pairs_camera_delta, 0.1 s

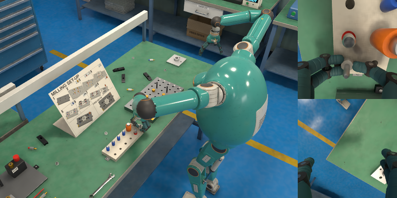R 430 -320 2066, -2 75 66, -100 2 -6, 126, tips 0 -75 146, 12 74 147, -12 74 147. L -50 176 1751, -1 75 66, -81 -39 43, 13, tips 0 17 129, 12 -14 130, -12 -12 131. Base. Camera 1311, 1 -75 -66

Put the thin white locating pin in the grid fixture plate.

R: position x=+0 y=+0 z=+0 thumb thumb_x=+0 thumb_y=+0 thumb_z=+0 index index_x=+0 index_y=+0 index_z=+0 middle middle_x=+0 middle_y=+0 middle_z=+0 | L: position x=+0 y=-9 z=-8 rotation rx=+0.1 ry=-0.1 rz=+0.1 grip=-13 thumb thumb_x=+0 thumb_y=-3 thumb_z=-1 index index_x=+0 index_y=+4 index_z=-1 middle middle_x=+0 middle_y=+2 middle_z=-1 | base forward=+0 left=+0 turn_left=+0.0
